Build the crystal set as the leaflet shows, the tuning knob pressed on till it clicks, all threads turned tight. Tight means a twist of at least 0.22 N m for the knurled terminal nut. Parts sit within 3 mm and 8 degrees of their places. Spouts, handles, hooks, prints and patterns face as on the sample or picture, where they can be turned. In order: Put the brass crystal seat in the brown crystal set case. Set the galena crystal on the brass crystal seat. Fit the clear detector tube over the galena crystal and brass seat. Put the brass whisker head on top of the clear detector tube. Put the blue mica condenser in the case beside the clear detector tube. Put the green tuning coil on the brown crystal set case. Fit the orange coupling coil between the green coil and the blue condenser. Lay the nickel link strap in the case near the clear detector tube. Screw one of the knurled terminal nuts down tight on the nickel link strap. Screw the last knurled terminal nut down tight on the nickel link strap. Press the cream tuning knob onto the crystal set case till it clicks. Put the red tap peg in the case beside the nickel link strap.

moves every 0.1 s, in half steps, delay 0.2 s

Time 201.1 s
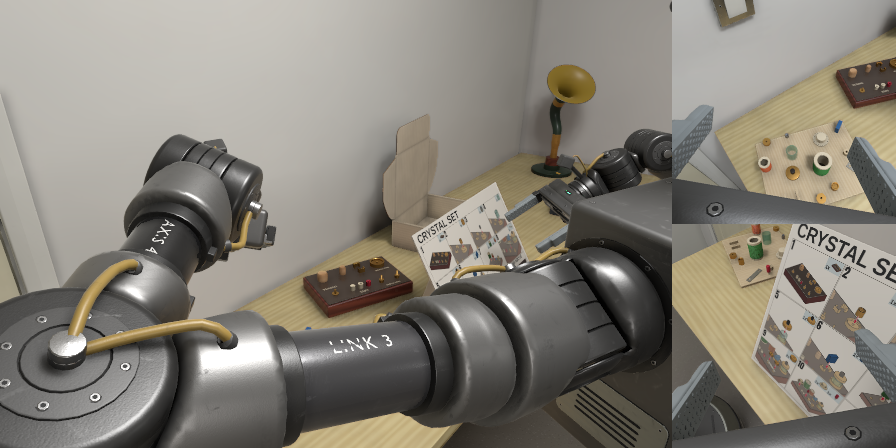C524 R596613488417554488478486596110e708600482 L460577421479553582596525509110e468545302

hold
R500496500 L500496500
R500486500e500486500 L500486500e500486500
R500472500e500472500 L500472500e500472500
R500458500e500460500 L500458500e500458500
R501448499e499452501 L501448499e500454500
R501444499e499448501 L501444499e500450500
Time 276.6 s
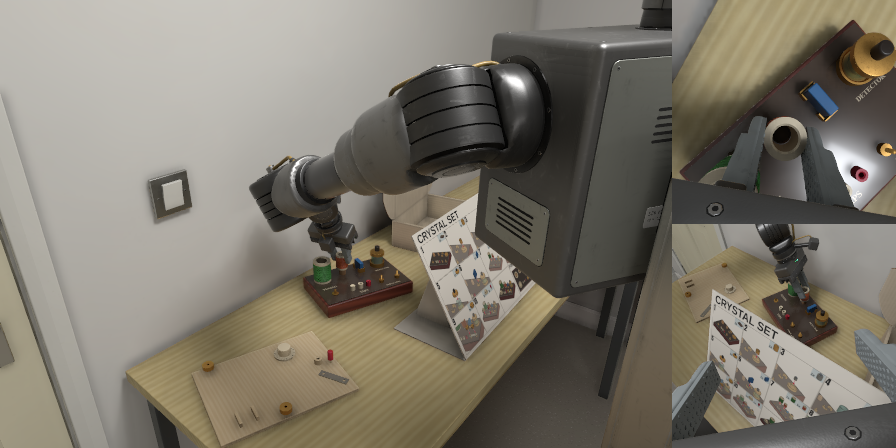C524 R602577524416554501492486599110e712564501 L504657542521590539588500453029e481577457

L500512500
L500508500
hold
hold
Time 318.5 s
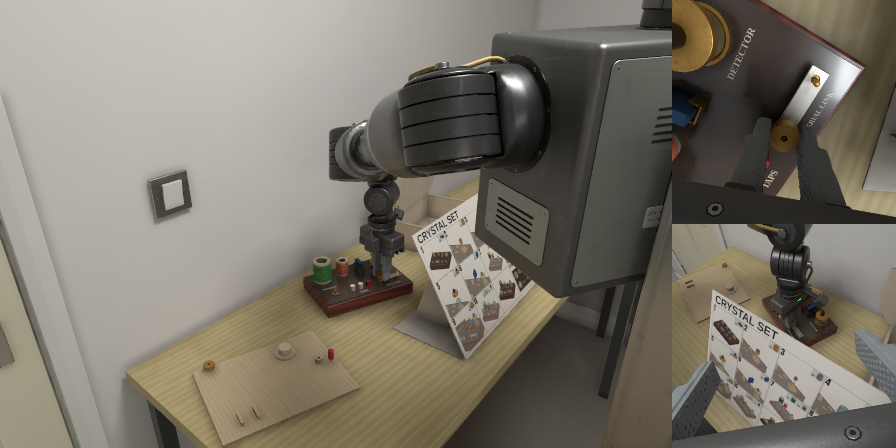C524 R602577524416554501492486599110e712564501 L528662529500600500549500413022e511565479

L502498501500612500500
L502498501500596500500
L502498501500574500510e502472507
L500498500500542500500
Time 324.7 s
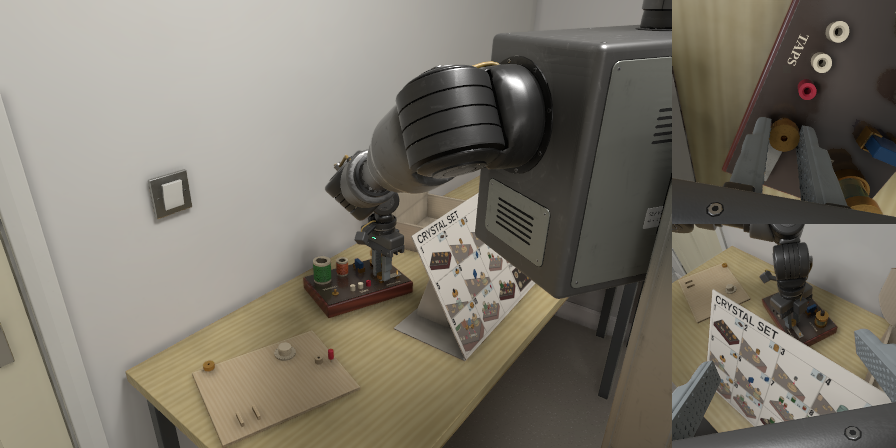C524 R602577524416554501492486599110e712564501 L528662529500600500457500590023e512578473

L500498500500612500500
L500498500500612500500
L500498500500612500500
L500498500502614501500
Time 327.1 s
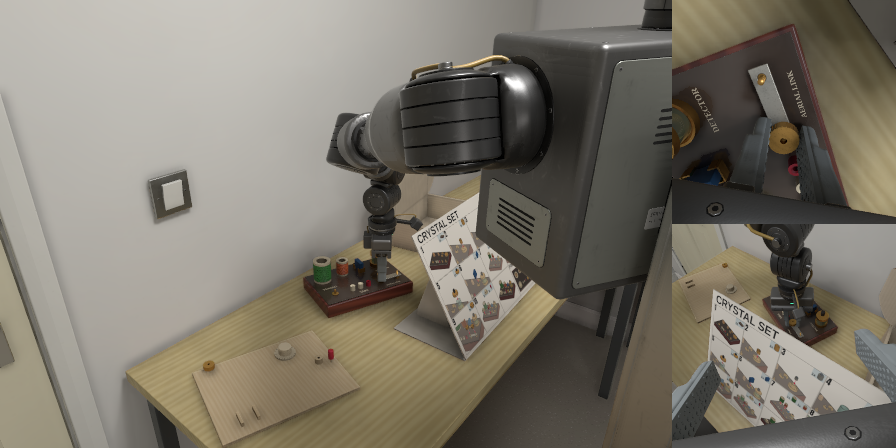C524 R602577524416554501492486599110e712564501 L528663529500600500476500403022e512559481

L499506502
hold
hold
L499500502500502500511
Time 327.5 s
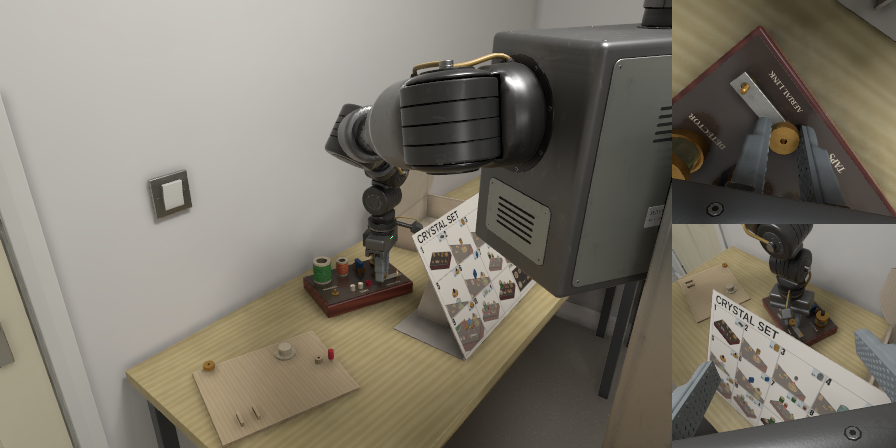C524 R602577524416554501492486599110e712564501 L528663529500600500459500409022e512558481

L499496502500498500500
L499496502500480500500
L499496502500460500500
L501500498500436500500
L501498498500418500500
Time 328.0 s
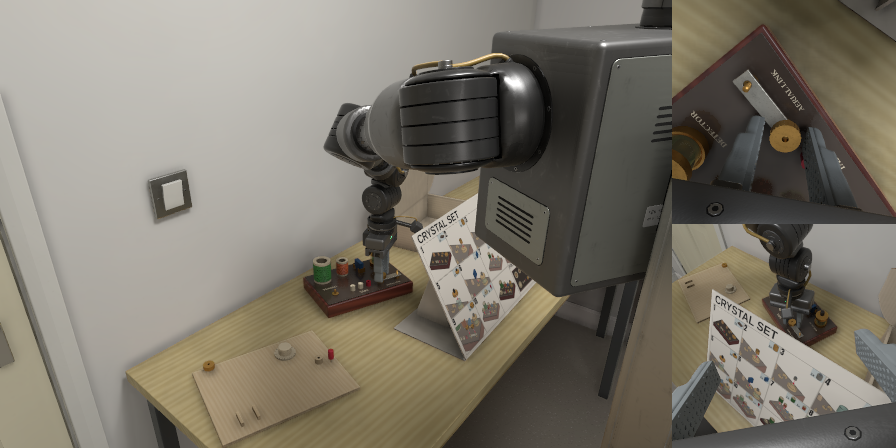C524 R602577524416554501492486599110e712564501 L528662530500600500467500406033e512559481

L498500499500406500500
L498500499500406500500
L498500499500406500500
L500500500500410500500
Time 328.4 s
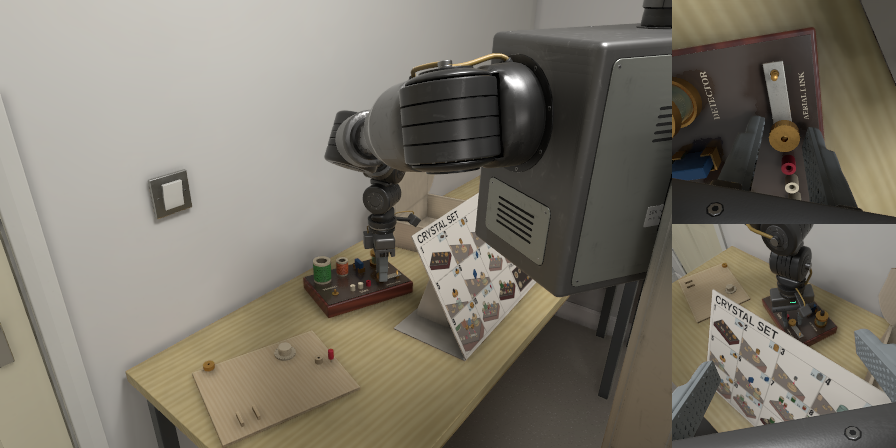C524 R602577524416554501492486599110e712564501 L528662529500600500523500403033e511562479

L500500500500422500500
L500500500500442500484
L500500500500466500500
hold
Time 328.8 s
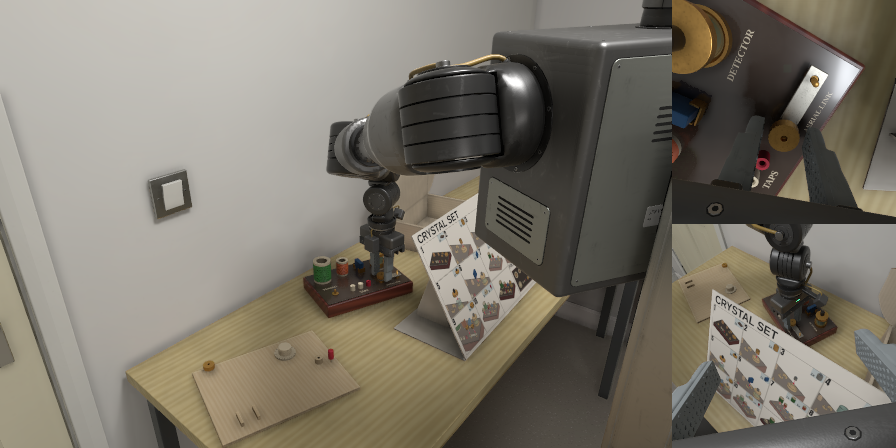C524 R602577524416554501492486599110e712564501 L528662530500600500573500432033e511565478

L500500500
hold
hold
hold
hold
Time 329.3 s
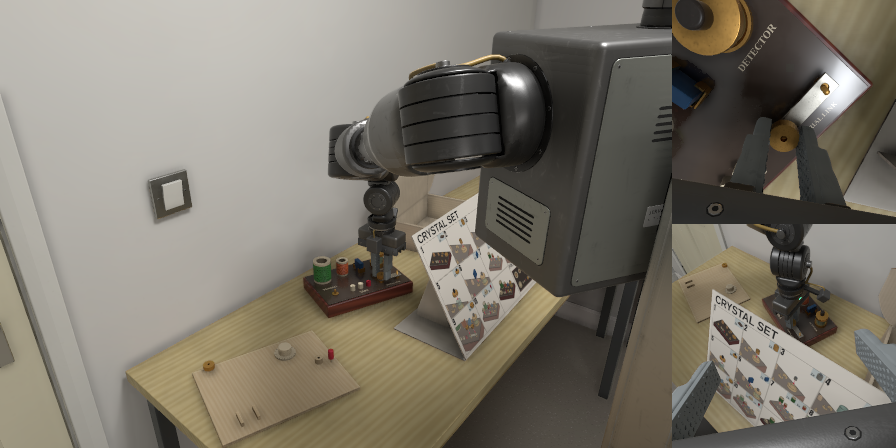C524 R602577524416554501492486599110e712564501 L528662529500600500579500439022e511565478

L500506500500514500500
L500510500500534500500
L500510500499560502500
L498510499499576502500
L498510499500576500500
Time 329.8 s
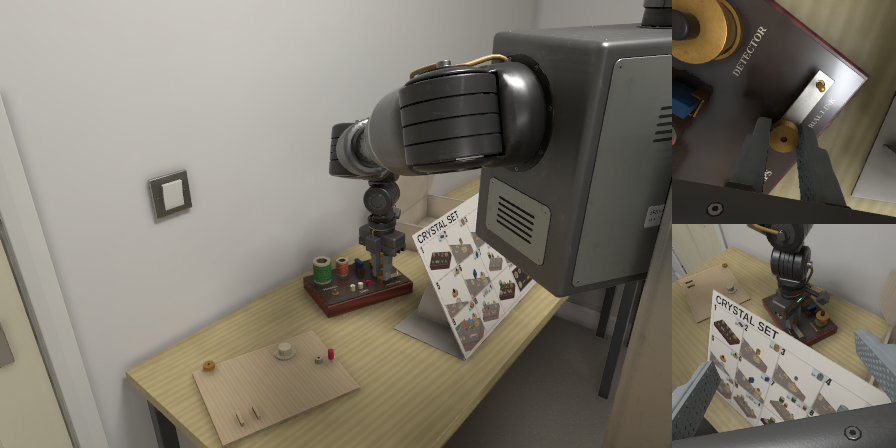C524 R602576524416554501492486599110e712564501 L528662529500600500565500424022e512564479

L498508499500568500500
L498508499500544500500
hold
hold
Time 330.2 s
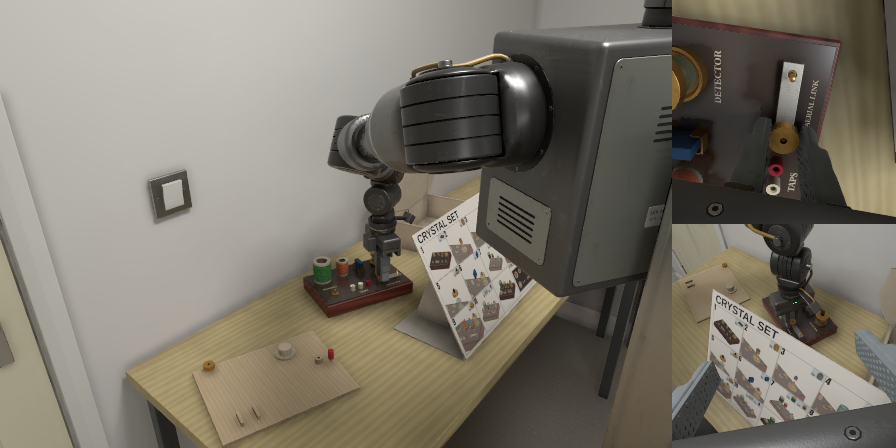C524 R602577524416554501492486599110e712564501 L528662529500600500530500405022e512562480

hold
L497504500500502500513
L497500500
hold
hold
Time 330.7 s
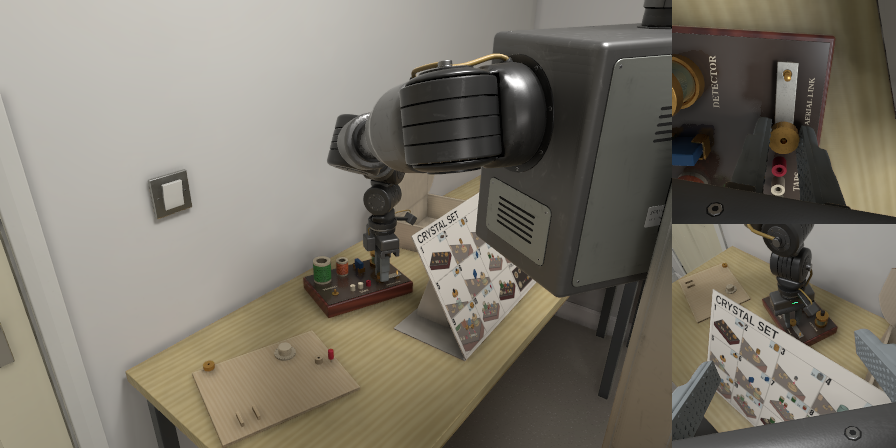C524 R602577524416554501492486599110e712564501 L528663529500600500527500404033e512562480

hold
hold
hold
hold
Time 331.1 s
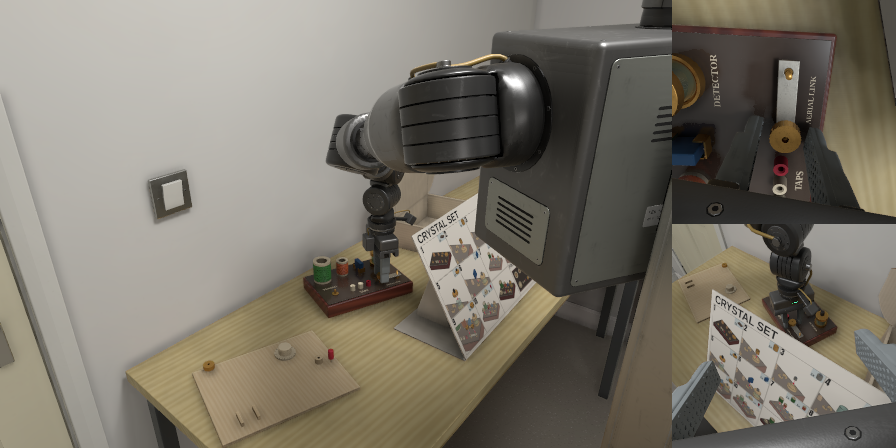C524 R602577524416554501492486599110e712564501 L528663529500600500526500404035e512562480

L500494500
L501486498
L498476499
L495468496501496498500
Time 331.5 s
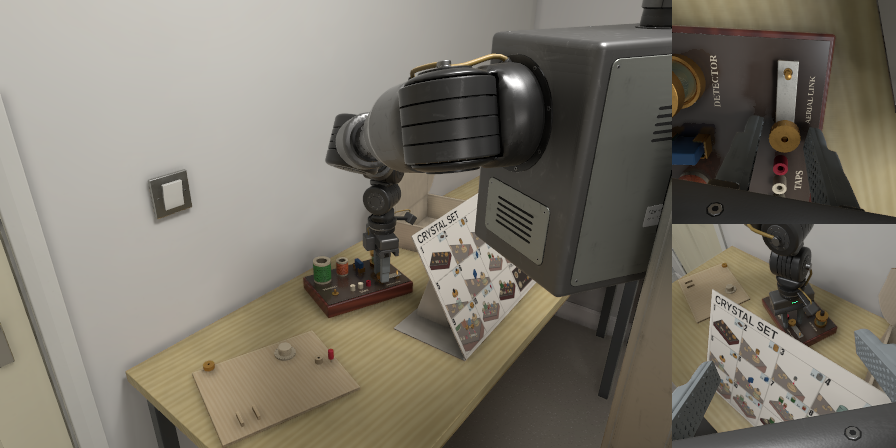C524 R602577524416554501492486599110e712564501 L528662529500600500526500404035e511562480

L486464492501490496500
L478466486502482494500
L467472481503474492500
L462482474503468490500
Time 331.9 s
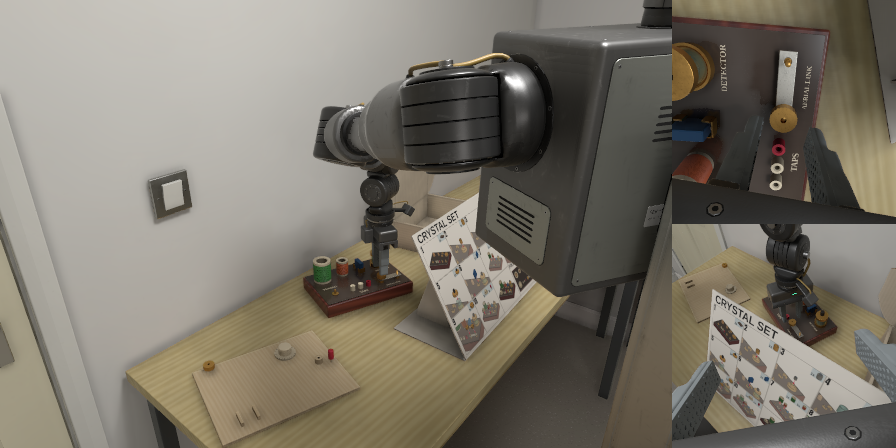C524 R602577524416554501492486599110e712564501 L526655528502600501533500405035e502557478

L455490469503464490500
L454492468504462491503
L452494467506460492500
L452494467506460492500
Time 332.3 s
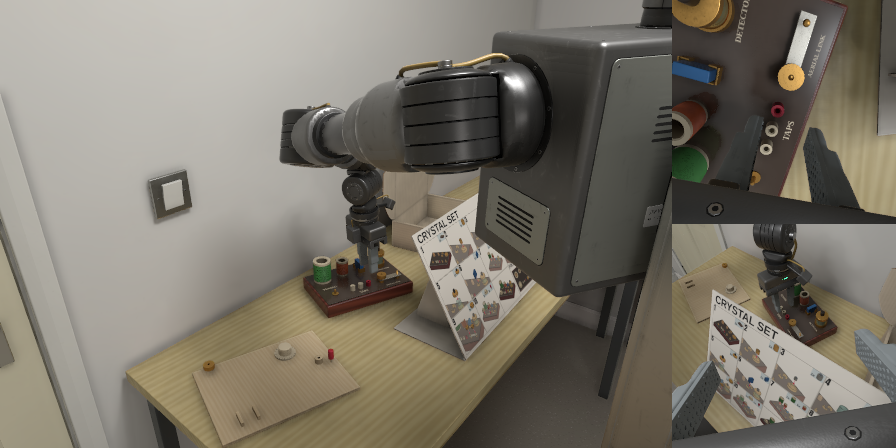C524 R602577524416554501492486599110e712564501 L518652523507600504552500414035e490556473

L452496467506462492500
L451496466506462495500
L449498465506460495500
L450500463506460495500
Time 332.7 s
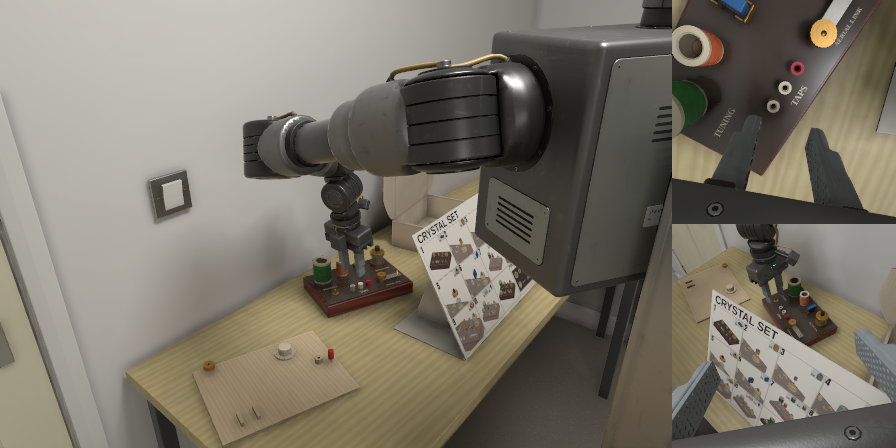C524 R602577524416554501492486599110e712564501 L509651517510599511573500432038e475558462

L449500465505460496500
L449500462504460498500
L449500462504460498500
L449502462504460498500
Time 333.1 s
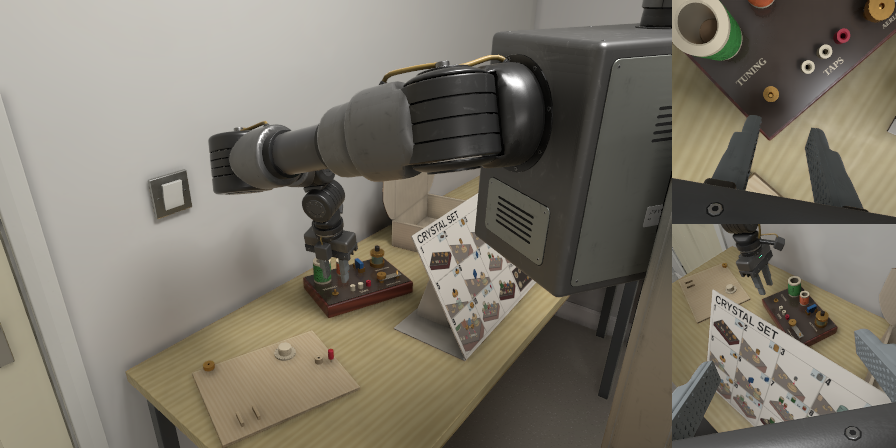C524 R602577524416554501492486599110e712564501 L497651508508598518591500458038e462560447

L447504461503460500500
L447506461503460500500
L445506459501460498500
L445506459501460498503
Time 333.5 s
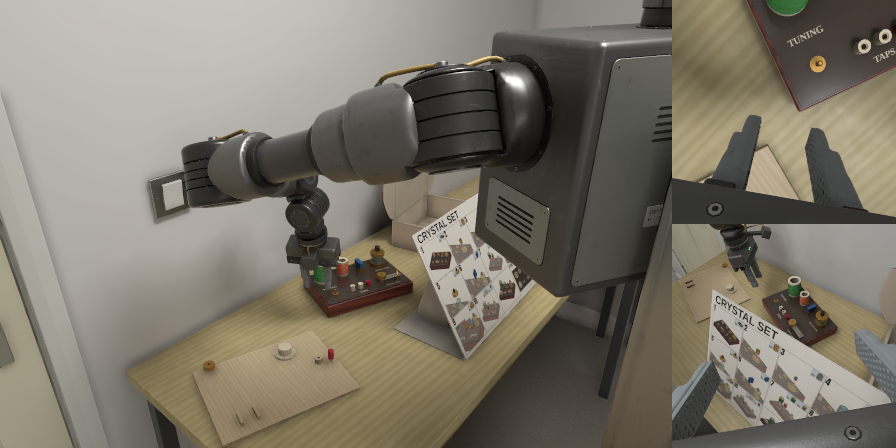C524 R602577524416554501492486599110e712564501 L486651500503597522599500485038e455560436

L445508459500460500500
L445508459499460502500
L447508458497462500500
L447510458498460499500
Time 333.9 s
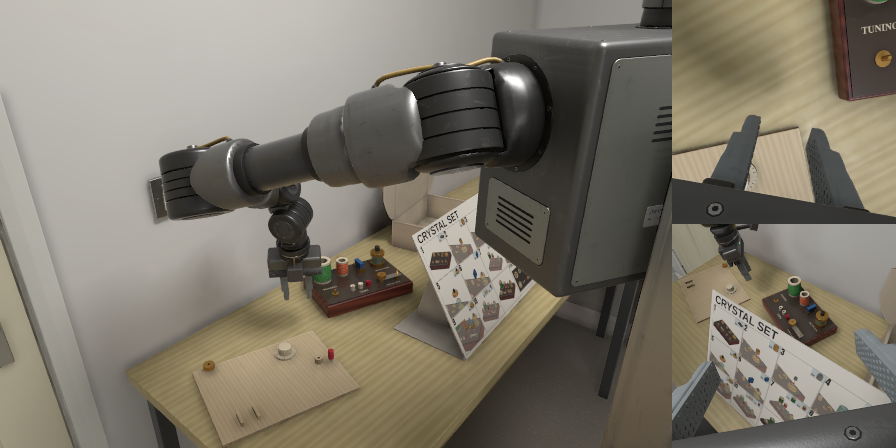C524 R602577524416554501492486599110e712564501 L475653492497597523599500514041e451560427

L445512457498460499500
L447512458496460499500
L445512459496460499500
L445514459494460498500
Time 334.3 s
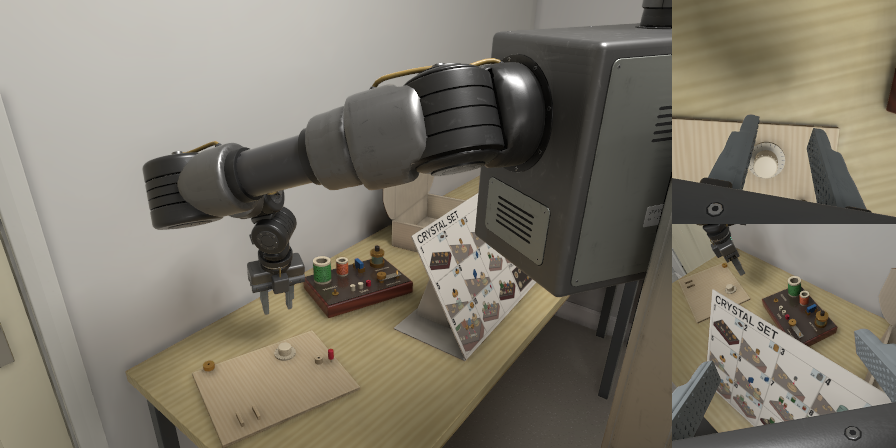C524 R602577524416554501492486599110e712564501 L464655484492598519591500541041e448560420

L445514457495460496500
L445514459494460495500
L447516461494462495500
L449516462492462494500
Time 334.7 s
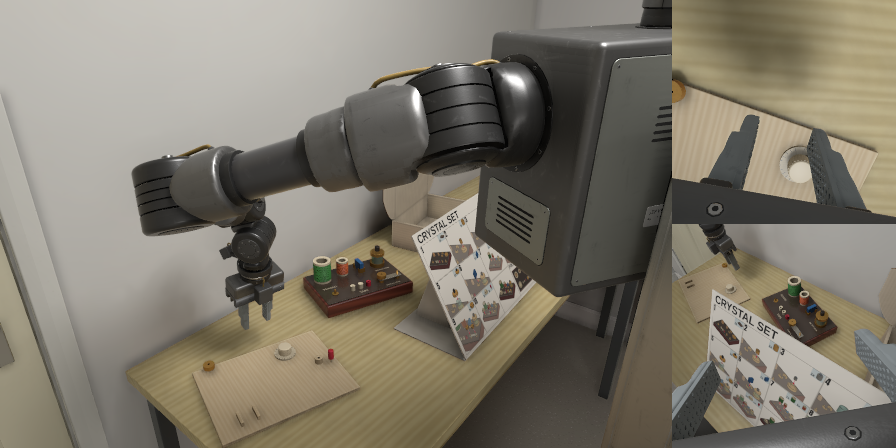C524 R602577524416554501492486599110e712564501 L454657476489598514578500562041e447560416

L449516462493462492500
L449518462494462491500
L449518465494462491500
L452516467494462491503
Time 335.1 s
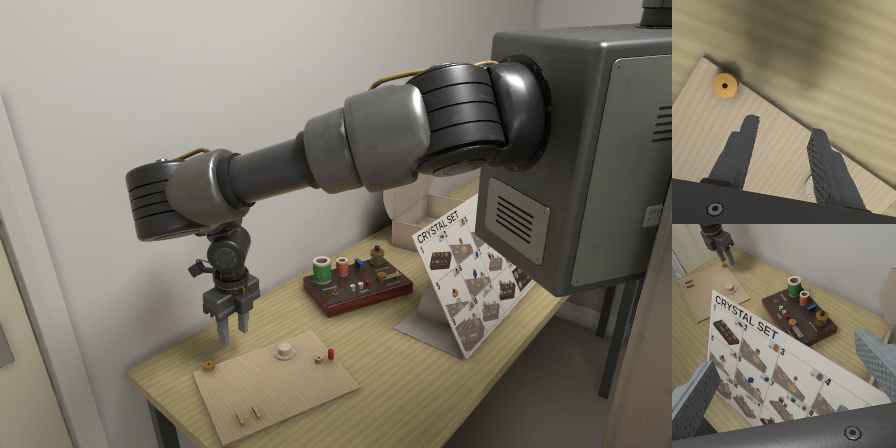C524 R602577524416554501492486599110e712564501 L443661468492600505556500583041e446560412

L459516472494468491500
L465514477496474492500
L476510485498482493500
L484504491498488496500
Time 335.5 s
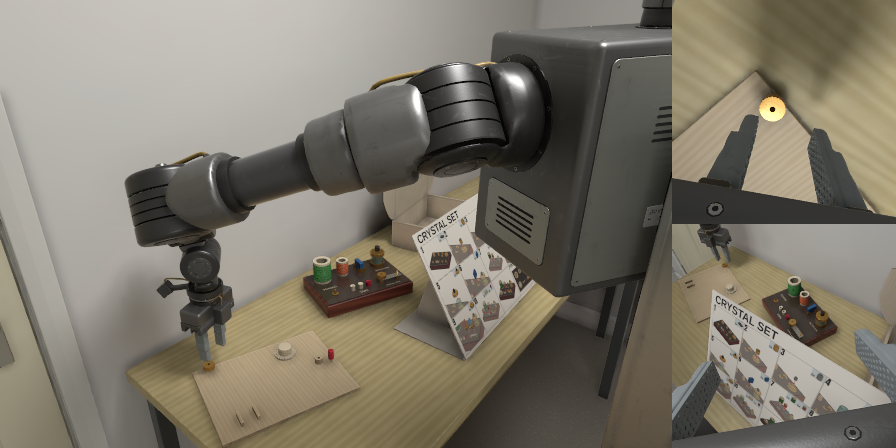C524 R602577524416554501492486599110e712564501 L434665462498600501536500593044e446562412

L494502495
hold
L500500500
hold
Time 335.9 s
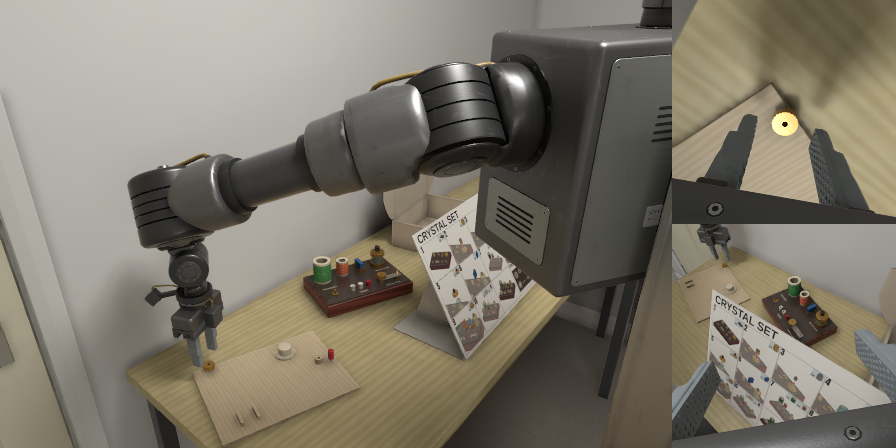C524 R602577524416554501492486599110e712564501 L432665460500600500530500595044e446562412

hold
L500504500
L502510501
L503520500
L504526501
L503528500
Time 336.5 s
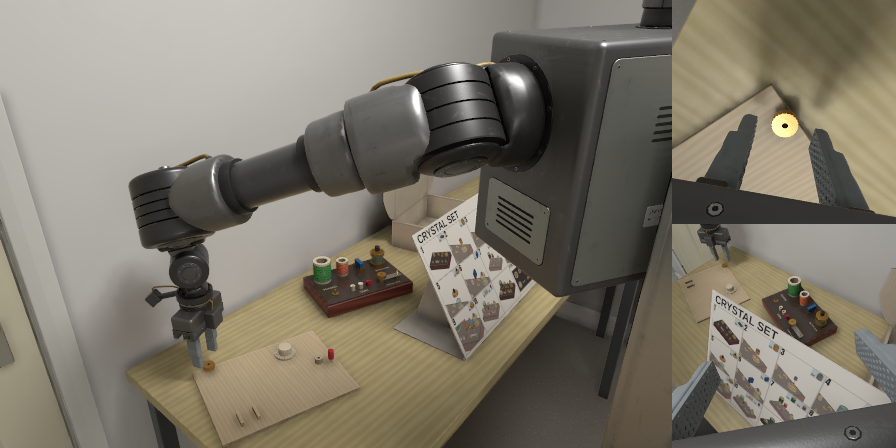C524 R602577524416554501492486599110e712564501 L432667461500600500531500595044e447563413

L502522501
L500514500
L502508501
hold
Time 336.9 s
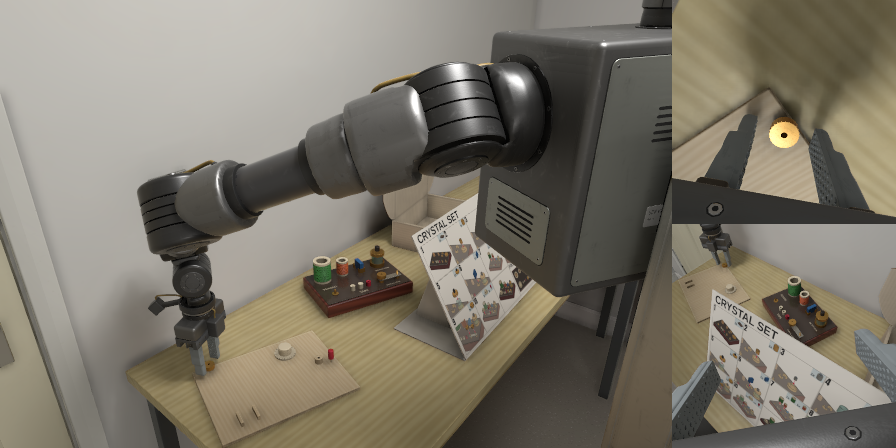C524 R602577524416554501492486599110e712564501 L432672461500600500531500595044e449566414

hold
hold
L500500497500500500473
hold
L500500500
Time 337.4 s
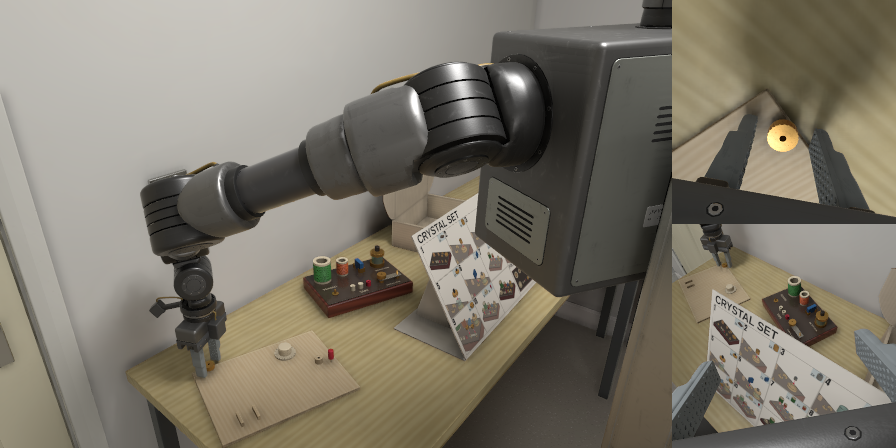C524 R602577524416554501492486599110e712564501 L433672461500600500531500595044e449566415

hold
hold
hold
hold
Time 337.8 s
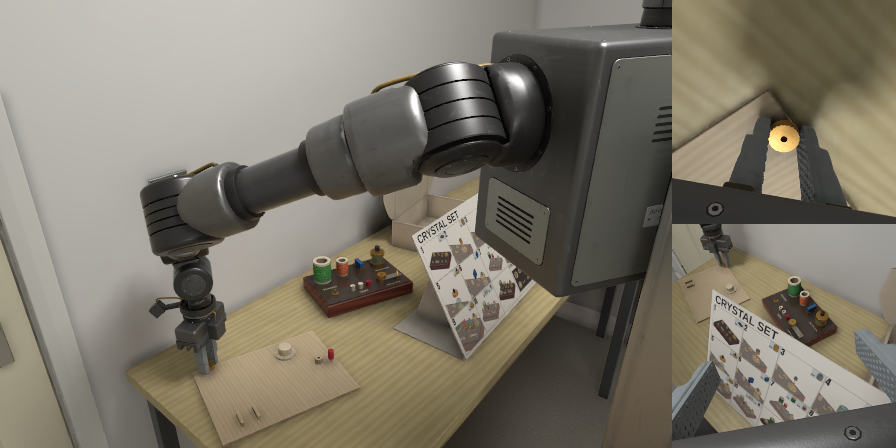C524 R602577524416554501492486599110e712564501 L432673461500600500531500595022e449566415

hold
L500494500
L500488500
L503476502502500501500
L508466509502504501500
L516458522502510504500
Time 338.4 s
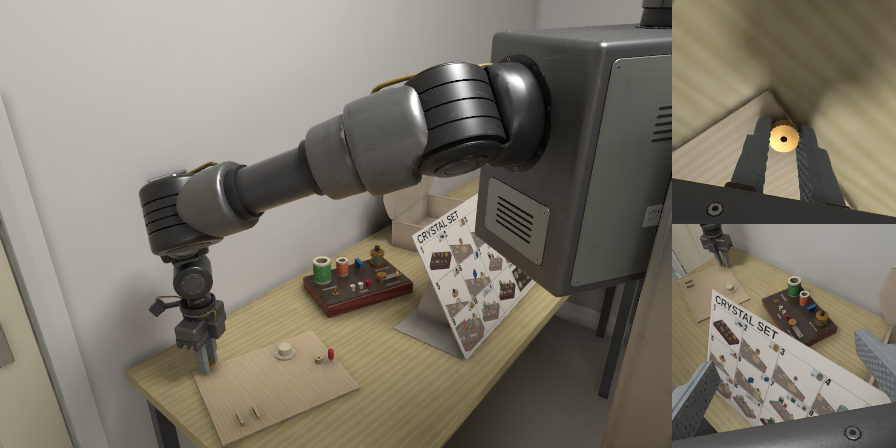C524 R602577524416554501492486599110e712564501 L432671461500600500531500595022e448565414

L527458540502516507500
L544462558503524510500
L558468573504530511500
L569474579506534512500
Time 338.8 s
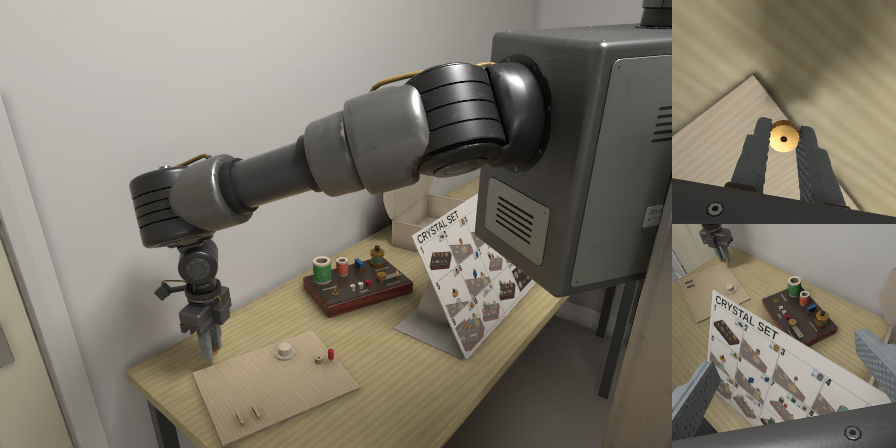C524 R602577524416554501492486599110e712564501 L435664465497600501536500593022e447562413

L574478578507536510500
L580480577507538508500e518500553
L584482575505538506500e521498558
L588482573505540506500
